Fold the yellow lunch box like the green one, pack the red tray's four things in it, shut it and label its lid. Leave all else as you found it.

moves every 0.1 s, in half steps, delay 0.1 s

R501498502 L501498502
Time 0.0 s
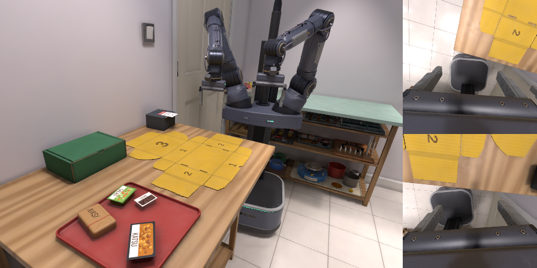C523 R515581531500600500405500530110e514477595 L571567495500600500405500530110e631479538

B500501499
B501505496
B502509491
L504500500 B503514486
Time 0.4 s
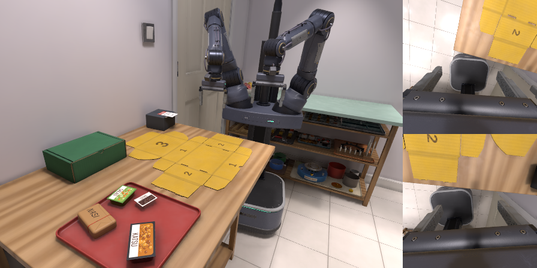C523 R515581531500600500405500531110e515477595 L571567495500600500405500531110e632479536

B503519481
B504524477
B505528472
B507533468
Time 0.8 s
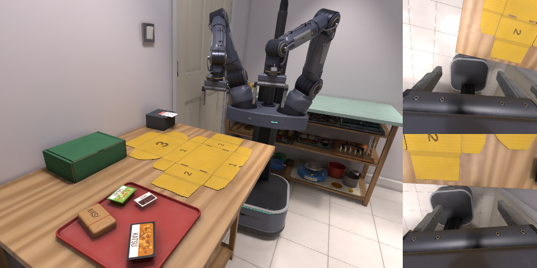C523 R519581532500600500407500538110e523477596 L573567493500600500407500537110e636479530

B508537464
B509541459
B509545455
B510548453
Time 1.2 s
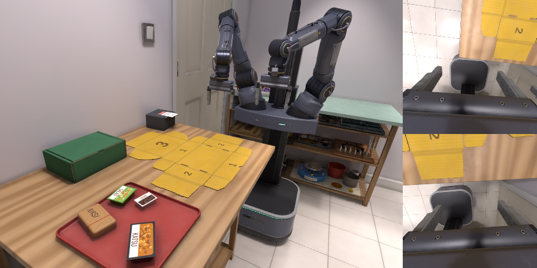C523 R526581533500600500412500548110e538477596 L575567487500600500412500548110e642479517

B511552449
B512556444
B513558442
B514561439
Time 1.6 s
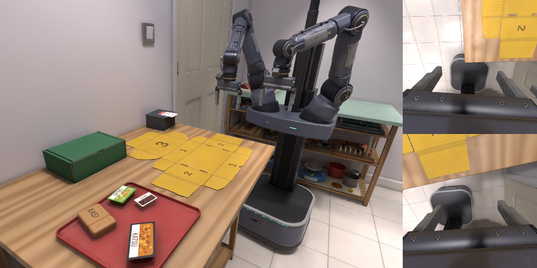C523 R536581533500600500421500562110e558477593 L577567480500600500421500561110e648479499

B515564437
B515567433
B516568432
B516570431
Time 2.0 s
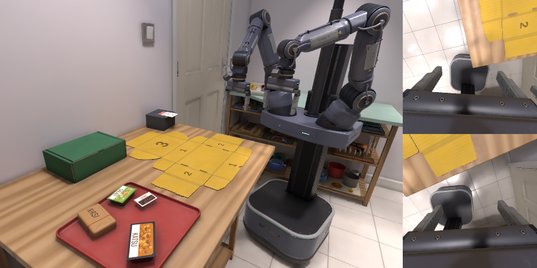C523 R548581531500600500435500576110e580477586 L578567471500600500434500575110e650479476

B517571429
B518575426
B518574427
B518575426
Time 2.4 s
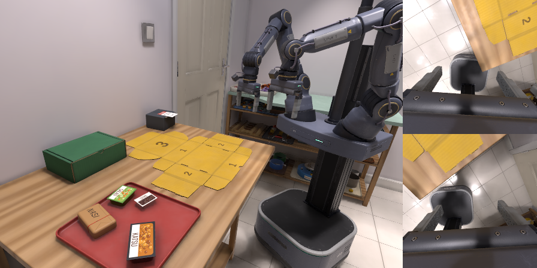C523 R560581526500600500452500588110e603477573 L577567461500600500451500587110e649479451

B518576423
B518575425
B518575426
B518576424
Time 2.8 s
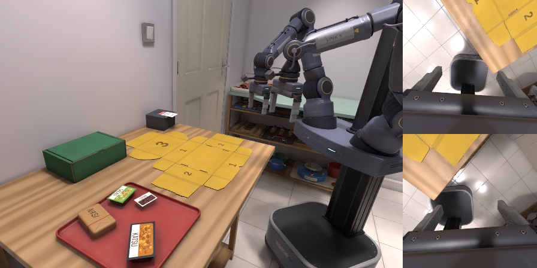C523 R571581519500600500472500596110e624477555 L573567452500600500472500596110e641479425

B517574426
B517572428
B517572429
B517570430
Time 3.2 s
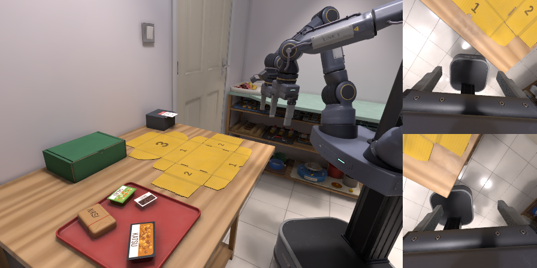C523 R580581509500600500494500600110e640477533 L568567443500600500493500600110e629479403

B516568432
B515566435
B515565436
B514560441
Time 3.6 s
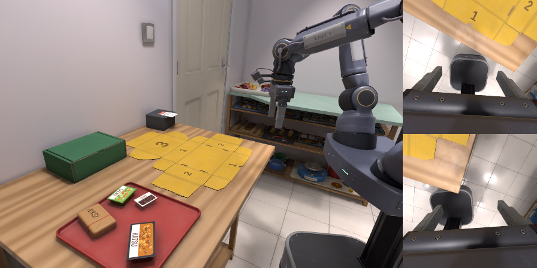C523 R587581498500600500513500599110e649477511 L562567436500600500513500599110e614479385

B513558442
B512555445
B511551449
B510548452
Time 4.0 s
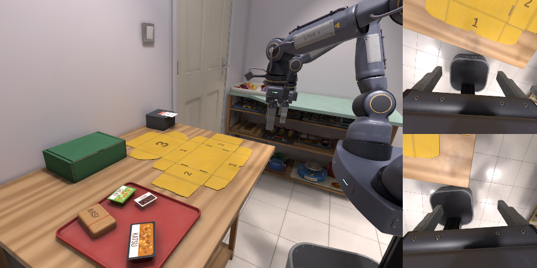C523 R590581490500600500529500596110e654477491 L556567432500600500529500596110e598479373

B509543457
B508541460
B507537464
B506532468
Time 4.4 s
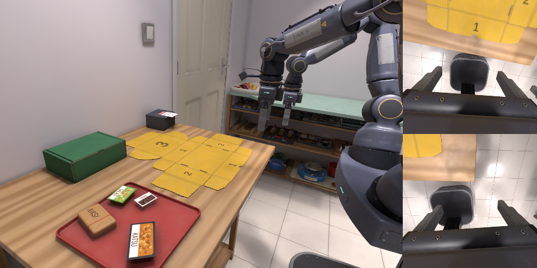C523 R592581482500600500540500592110e656477476 L551567429500600500540500592110e586479366

B506527473
B505523477
B504519482
B502514486
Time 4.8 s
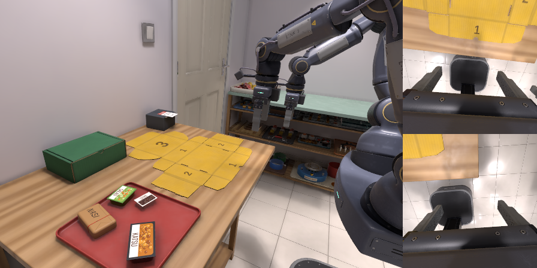C523 R592581478500600500547500589110e656477468 L548567428500600500546500589110e579479362

B501509491
hold
hold
hold
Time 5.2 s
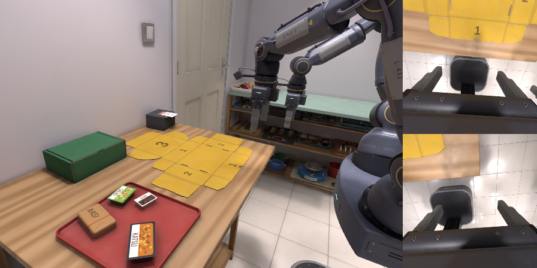C523 R593581477500600500548500588110e656477466 L547567428500600500548500588110e577479362

hold
hold
R467510502506476505460 L471518494502526509460
R432522508513450510460 L443538490502550516460
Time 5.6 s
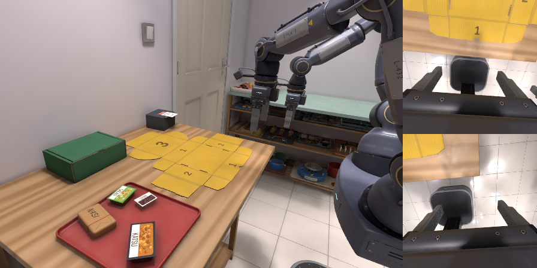C523 R591582478499600501543499590110e654477466 L545568428498600500553501585110e577479362

R413528510516438511460 L426550487501562519460
R414526509517438513460 L429546488501560519500
R414526509515438514460 L430544489503562520460
R416526507515438514460 L431544491503562520460
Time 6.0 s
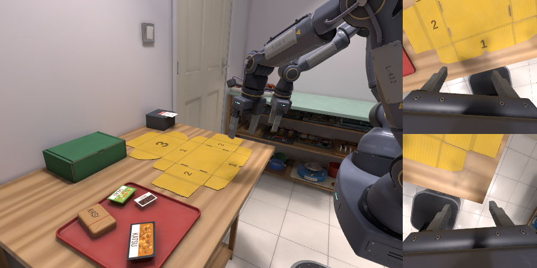C523 R572588480488599509499491600062e641482471 L530578426486599505584509554074e570483361

R414526509515438514460 L430546489503562520460
R414526509515440514472 L430544489503562520460
R413526507516438515500 L431546491503562520468
R416526507515440514500 L432544493503560520500
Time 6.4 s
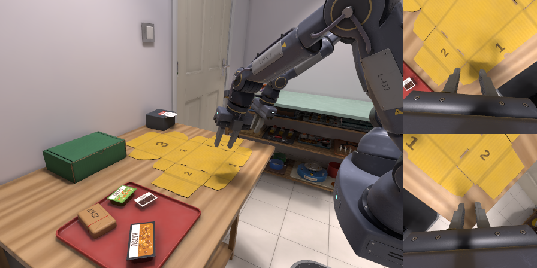C523 R554594482473596511457478588020e630488476 L515589424476596516597522511023e562487359

R418524506515440514500 L434544492503560520500
R415524506515438514500 L434544492503562520500
R416524505517440513500 L435544493503562520500
R422524505515444514500 L437542492503558518500
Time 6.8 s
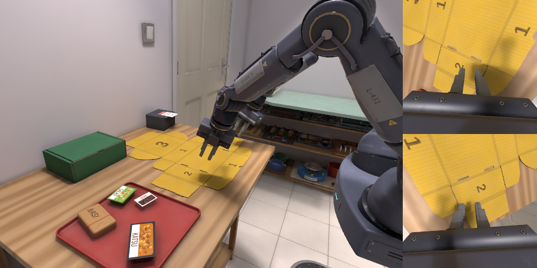C523 R536599483461592507427465558020e621499483 L501598423473592529588536470020e550496353

R450514502510464510500 L461526494502538513500
R484504502504486505500
hold
R504498499
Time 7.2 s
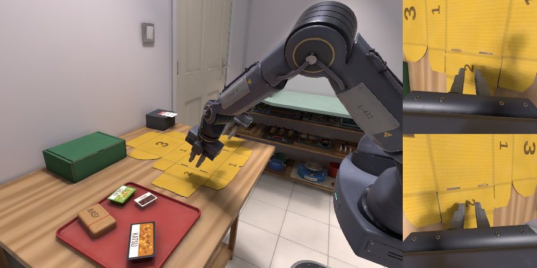C523 R529602484456590504420459543020e619504487 L496602422473590535580541456020e546501349

hold
hold
R503498498
hold
hold
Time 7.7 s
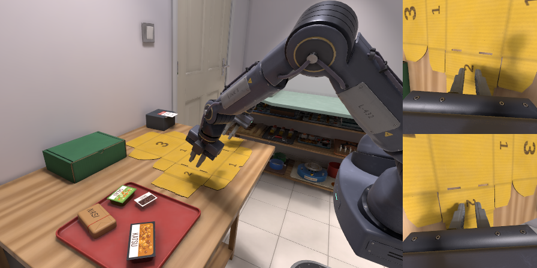C523 R529602483456590504420459544020e619504486 L496602422473590534580541456020e546501350

R502498499
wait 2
R502530499 L502532499
R500560500 L500560500
R500562500 L501560502
R500538500 L500536500500500500500
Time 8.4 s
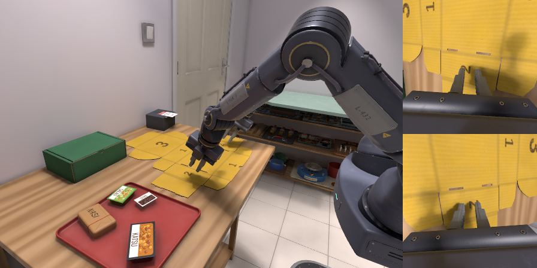C523 R529610484456590504420459544020e615508487 L495610422473590534580541456020e543505353

R503514498 L503514498
R508510497 L506510495
R534510482 L533510481
R565510464 L565508464
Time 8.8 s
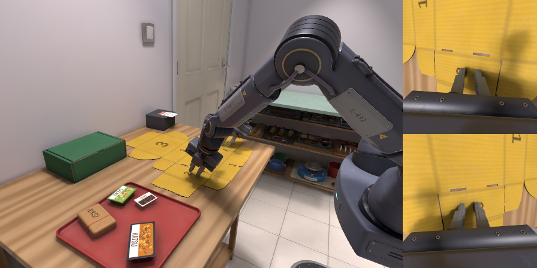C523 R529612483455589504420458544018e615506486 L496612422472590535580542456018e543504354

R587508453 L589508452
R587510453e510452456 L587510453
R586510454 L584510455
R583510454 L581510455
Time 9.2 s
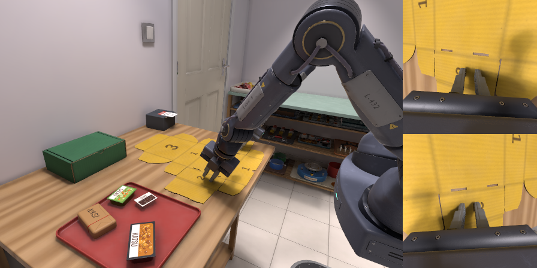C523 R547612474455589504420458543018e617495475 L513612413472589535580542456018e553493357

R555510470 L555508470
R525510484499500496500 L527508485498500497526
R506502488497500492500e525518554 L516500495
R498488487496502491500e542526584 L519490499497498500500
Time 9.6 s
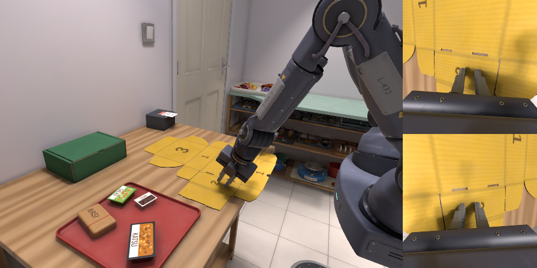C523 R553612470457590504419460543018e618491470 L520612409472590534580541456018e558490359

R493478483493500490500e536522565 L521480502496498501500
R489472481494500492500e521514539 L518476501497498502500
R490472483494500492500e516510525 L516474498
R487476482493500488500 L523478501497498502500
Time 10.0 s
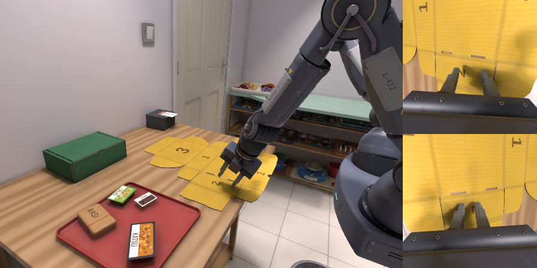C523 R551607467462593501418466545020e624494479 L523608409471590532580541456044e564486360

R473484467489500478500 L538488501492496506500
R463490453483500470500 L554498505489494508500
R457492445479500465500 L564502505486492511500
R451490437479500461500 L571500505485490513500
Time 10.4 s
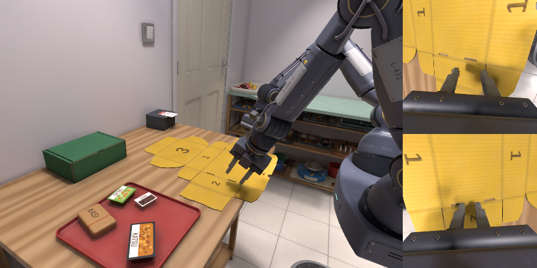C523 R545604460479597492413485547020e616502483 L532606410466591526580542457044e582482376

R447488428476500458500 L581498505483490515500
R461490444482500469500 L589500506482488516500
R485496476492500486500 L591500505481488519500
L567498503487492512500
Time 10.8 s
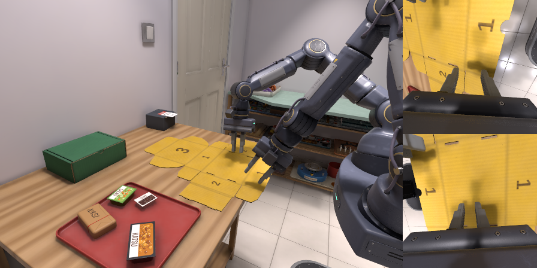C523 R536603448503598478413514547020e603513479 L548606411455589511579545458044e615486393

L531498502
hold
L500502500500502500500
hold
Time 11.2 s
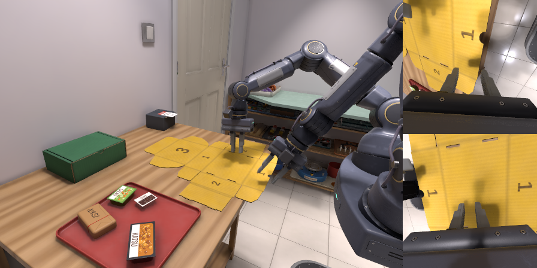C523 R536603448504597478413514547020e603513479 L554606411451587506578547458044e620487394

L502498499
R502500499 L499500498
R502524496 L494530502
R504554492500498500500 L488564504500498500500
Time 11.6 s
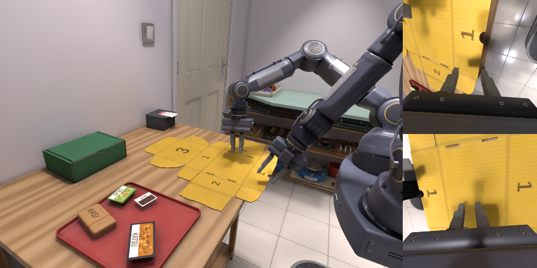C523 R536603448503597478413514547020e602514479 L554607411451587507577547457044e620489396

R504558495 L482550506
R503538498 L482500509
R502516496 L483462507
L483450507
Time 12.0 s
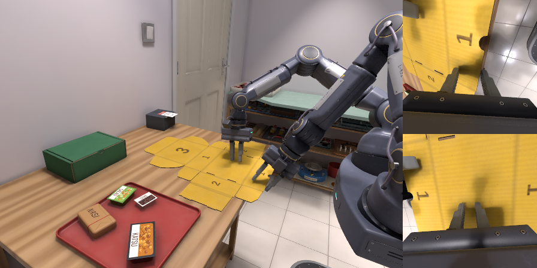C523 R536613448503598478413513547020e600517480 L550612413451587506578546458045e616492400

L480450513501502492500
L476456518503506480500
L468462521505508474500
L464468522506508468500
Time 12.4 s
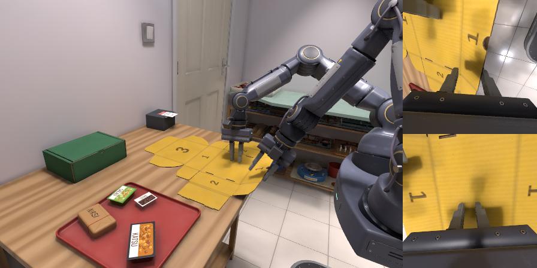C523 R535613448502598479413512547021e600517480 L546604415460591507581539456045e596481383

R506506495 L461474521507506465500
L460480520505504464500
L461488521507504462500
L463494520507504462483
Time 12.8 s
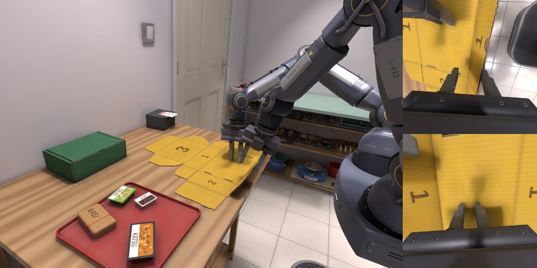C523 R535613448502598479413512547020e600517480 L539600419485598511587519454044e570484366

L475502513507504465500
L492512506505502474500
L512522493504500485500
L533532483
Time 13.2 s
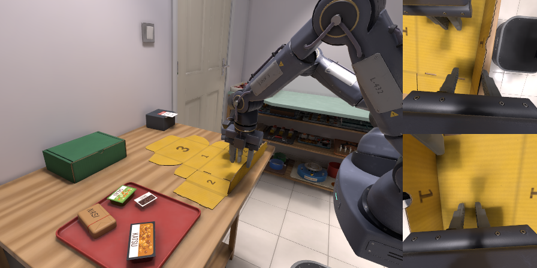C523 R535613447502598478413513547020e600517480 L535601421507599515588501452039e559490362

L533544483502500499500
L520554490
L506542495
L502518499
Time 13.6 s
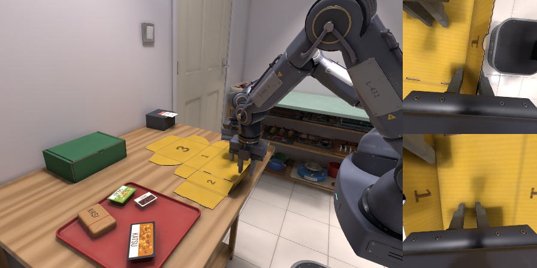C523 R536613447503598478413513547020e600517480 L540611418509598516588500452028e557493364

hold
L502500499500500500472
hold
hold
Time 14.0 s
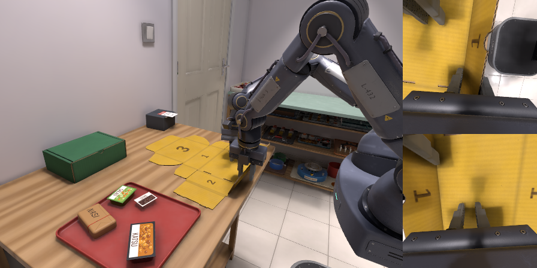C523 R536613447503598478413513547020e600517480 L540612418508598516588500452028e556493364

hold
hold
hold
hold
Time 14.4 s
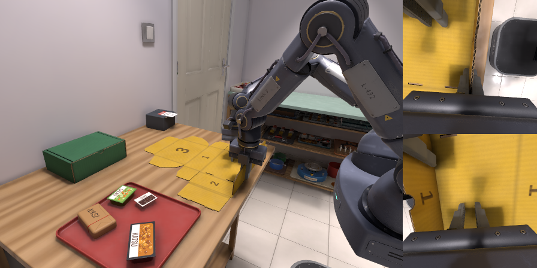C523 R536613447503597478413514547019e600517480 L540612419507598517588502452003e557493364

hold
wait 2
R512476513502512499481
R523452528503528498500
R538452544504544499500
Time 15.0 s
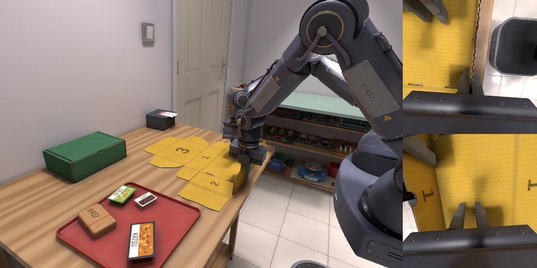C523 R538608450502598479417514555020e603513480 L540612419508598516588501452003e557493364

R548472554504554499500
R552484561504560499500
R552486561503562498500
R555490561502562496500
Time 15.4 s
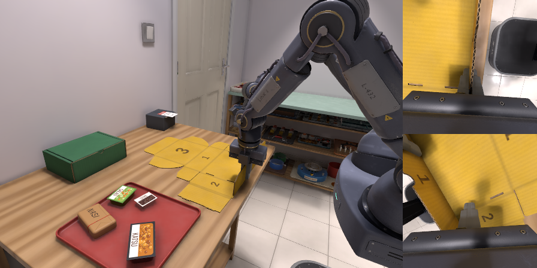C523 R548604462494598483447512584000e616502482 L540612419508598516588501452003e557493364

R554494560499560496500
R556498558498560494500e544478510
R554500552497560492500e539482509
R558502544497560490500e534482502
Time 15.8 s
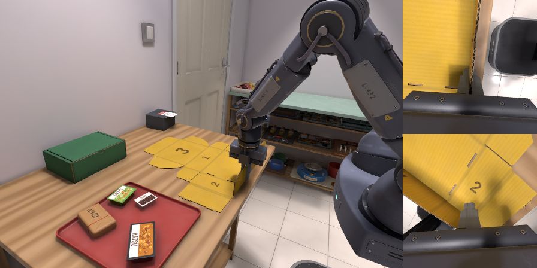C523 R560603474491598485489514598000e626496484 L540612418508598516588501452003e556493364

R560504530494560489500
R566506498494560489500
R566508468496560491500
R538510440497546492500
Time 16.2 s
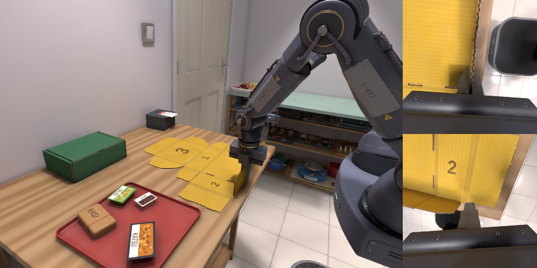C523 R573605475492598485534517592000e633491481 L540612418508598516588501452003e557493364

R500512436498528494500
R468510459498514497500
R446506490
R430502509
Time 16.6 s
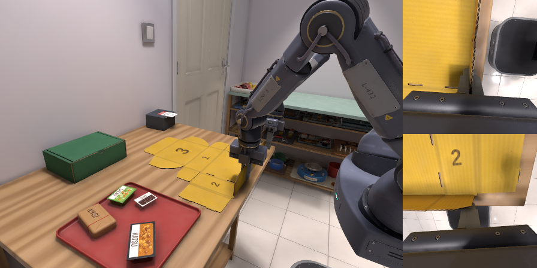C523 R568607467492598484547517587000e626492478 L540612418508598516588501452003e557493364

R422498508
R419498488501500502500
R428498463
R445498439
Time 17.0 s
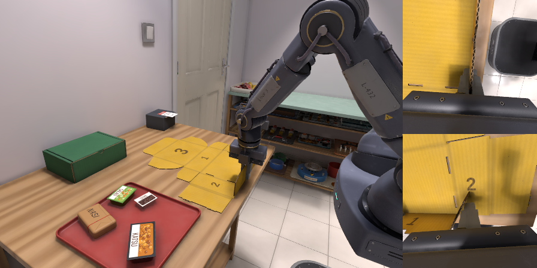C523 R552607465492598485547517587000e615497476 L540612418508598516588500453003e557493364

R465498426
R495498419
R517498423
R520498450
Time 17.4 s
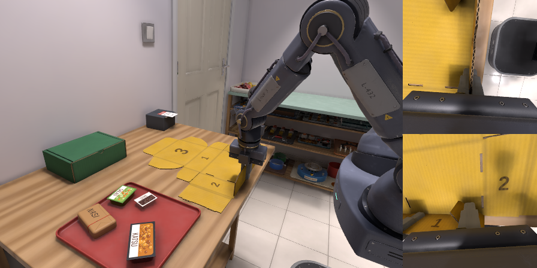C523 R549607450492598485547517587000e611495468 L540612418508598516588501453003e557493364

L503502500499500498500
hold
hold
R503500500
hold
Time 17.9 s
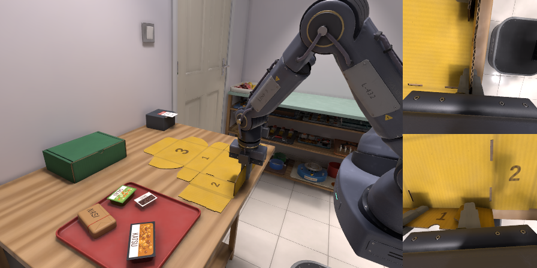C523 R550607447492598485547517587000e611495467 L540612418508598515588500453003e557493364

hold
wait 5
R489464526
R480430550498500501540
R493416565492500503540
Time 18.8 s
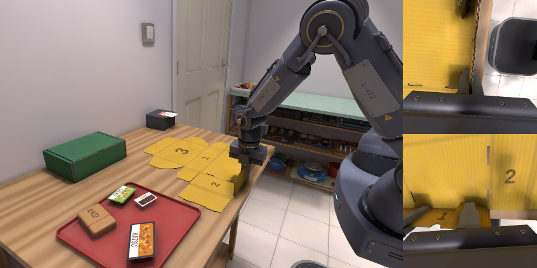C523 R548600452491598484547518587000e614493469 L540612418508598515588500453003e557493364

R515424568485500503540
R543440572480502503540
R561458569475502503540 L504496499
R572464571471502504540 L517468490
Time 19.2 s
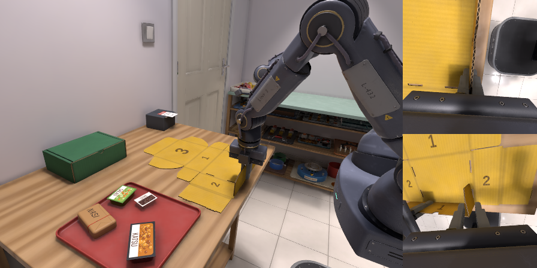C523 R557586469488594469547533582042e629491478 L540611418508598515588500453003e557493364

R562468566471502504540 L535440479
R508486551471502504540 L555440467
R449512532471502501526 L569460459
R427538522473502500500 L577472456
